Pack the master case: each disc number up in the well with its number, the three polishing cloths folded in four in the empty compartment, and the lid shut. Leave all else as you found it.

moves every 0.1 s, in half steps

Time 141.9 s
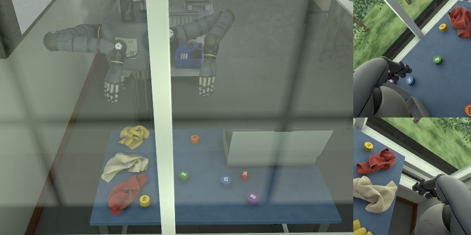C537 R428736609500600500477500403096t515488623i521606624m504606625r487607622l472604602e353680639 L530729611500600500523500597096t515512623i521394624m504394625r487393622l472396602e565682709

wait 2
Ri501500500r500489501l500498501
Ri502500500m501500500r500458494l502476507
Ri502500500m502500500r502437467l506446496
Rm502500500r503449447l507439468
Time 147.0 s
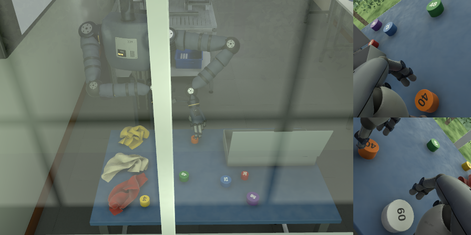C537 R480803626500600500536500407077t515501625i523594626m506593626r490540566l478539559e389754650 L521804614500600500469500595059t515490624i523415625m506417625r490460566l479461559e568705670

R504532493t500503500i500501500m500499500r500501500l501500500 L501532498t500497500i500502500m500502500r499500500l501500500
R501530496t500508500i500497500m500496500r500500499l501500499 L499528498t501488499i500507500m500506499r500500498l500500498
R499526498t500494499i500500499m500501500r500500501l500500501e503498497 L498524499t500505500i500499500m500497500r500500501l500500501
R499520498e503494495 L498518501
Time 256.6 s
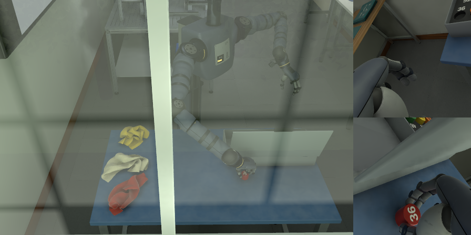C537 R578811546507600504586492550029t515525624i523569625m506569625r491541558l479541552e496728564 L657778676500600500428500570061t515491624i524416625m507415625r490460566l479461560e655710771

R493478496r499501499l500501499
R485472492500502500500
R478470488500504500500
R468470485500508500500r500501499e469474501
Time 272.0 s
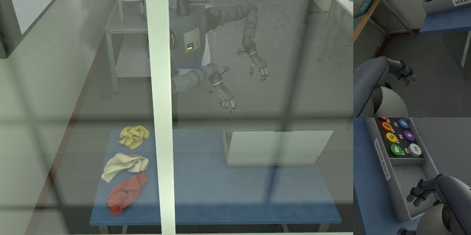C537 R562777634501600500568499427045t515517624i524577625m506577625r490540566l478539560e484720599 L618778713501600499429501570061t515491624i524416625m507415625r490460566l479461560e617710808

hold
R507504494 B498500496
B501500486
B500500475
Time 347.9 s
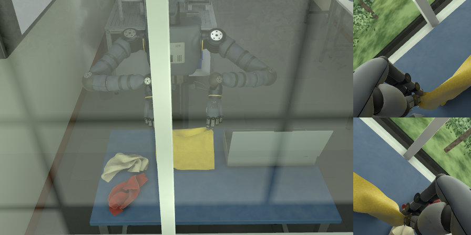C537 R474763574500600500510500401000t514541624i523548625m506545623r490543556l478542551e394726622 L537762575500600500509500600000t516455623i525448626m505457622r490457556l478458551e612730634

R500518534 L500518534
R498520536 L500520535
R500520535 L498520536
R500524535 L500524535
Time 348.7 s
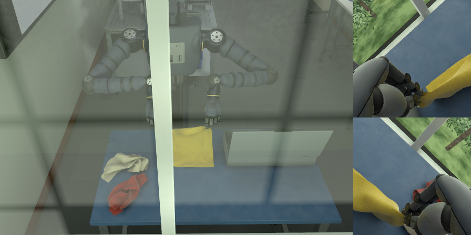C537 R474774591500600500510500401000t514541624i523548625m506545623r490543556l478542551e391733627 L537774591500600500509500600000t516455623i525448626m505457622r490457556l478458551e616734642

R500532535 L499534538
R501534537 L499534538
R501534537 L500534535e507504517
R501534537 L500534535
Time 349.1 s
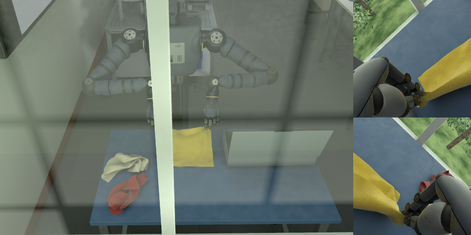C537 R474781598500600500510500401000t514541624i523548625m506545623r490543556l478542551e390738630 L536781599500600500509500600000t516455623i525448626m505457622r490457556l478458551e617736646

R500532535 L500534535
R500534535 L500534535
R499534538 L500532535
R498534536 L499532538
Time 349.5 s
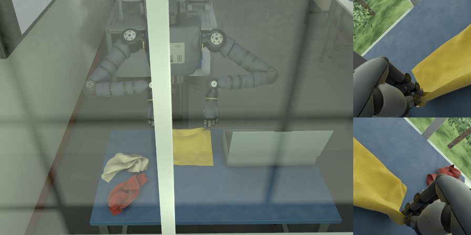C537 R474788606500600500510500401000t514541624i523548625m506545623r490543556l478542551e390743633 L536788607500600500509500600000t516455623i525448626m505457622r490457556l478458551e618738651

R500532535e500516513 L500532535
R501528531e501512510 L501530531
R501524525 L499524525
R499520519 L500518521
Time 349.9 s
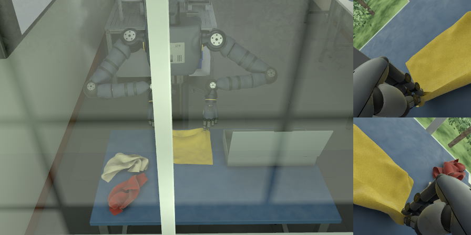C537 R474794613500600500510500401000t514541624i523548625m506545623r490543556l478542551e390746636 L536794613500600500509500600000t516455623i525448626m505457622r490457556l478458551e619740655

R498512515 L500514515
R498506509
hold
hold
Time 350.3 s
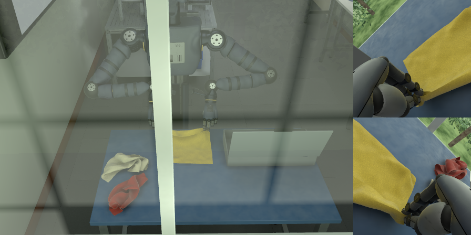C537 R474796615500600500510500401000t514541624i523548625m506545623r490543556l478542551e390747637 L536796615500600500509500600000t516455623i525448626m505457622r490457556l478458551e619741656

hold
R501500496 L499500498
R500500494 L500500494
R501498489 L501498489
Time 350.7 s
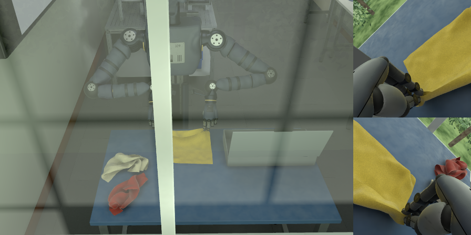C537 R474796614500600500510500401000t514541624i523548625m506545623r490543556l478542551e390747637 L536796614500600500509500600000t516455623i525448626m505457622r490457556l478458551e619741655

R500498485 L500498485
R501498481 L499498484
R500498479 L500498479
R499500477 L501500477
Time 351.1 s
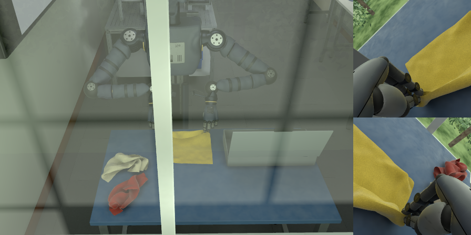C537 R474796610500600500510500401000t514541624i523548625m506545623r490543556l478542551e390746636 L536796610500600500509500600000t516455623i525448626m505457622r490457556l478458551e618741654

R499502475 L501502477
R499502475 L501502475
R498504473 L500504473
R500506473e503492491 L500508471
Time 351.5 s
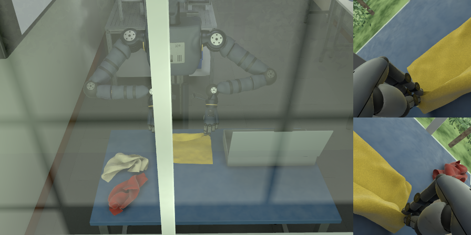C537 R474797605500600500510500401000t514541624i523548625m506545623r490543556l478542551e390745636 L537797606500600500509500600000t516455623i525448626m505457622r490457556l478458551e617741652

R500508471e503492491 L500508471
R500510471e504494493 L502510470
R500512473 L502512470
R500514473 L500512471
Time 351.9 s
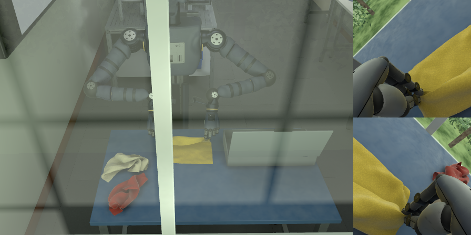C537 R474799598500600500510500401000t514541624i523548625m506545623r490543556l478542551e391744634 L537799598500600500509500600000t516455623i525448626m505457622r490457556l478458551e616742650

R500514473 L500512473
R501514475 L502516472
R499516475 L502518472e492500488
R499518477 L501516475
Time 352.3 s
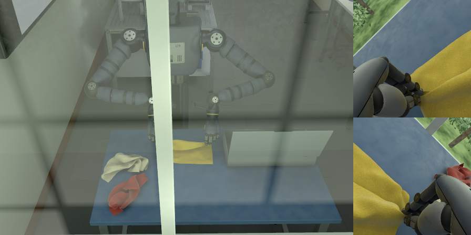C537 R474803592500600500510500401000t514541624i523548625m506545623r490543556l478542551e392744633 L537803592500600500509500600000t516455623i525448626m505457622r490457556l478458551e614743648

R500518479 L499516477
R501516481 L500516479
R499516484 L501516481
R500516485 L499516484
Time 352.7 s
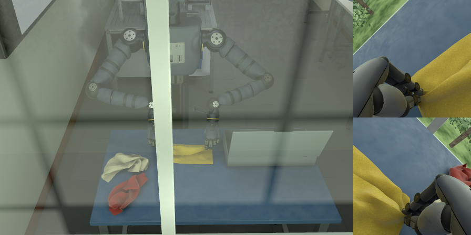C537 R474806588500600500510500401000t514541624i523548625m506545623r490543556l478542551e393745633 L537806588500600500509500600000t516455623i525448626m505457622r490457556l478458551e613744646

R500516487 L500514485
R500514485 L500514487
R500514487 L500514487
R499512490 L500514487
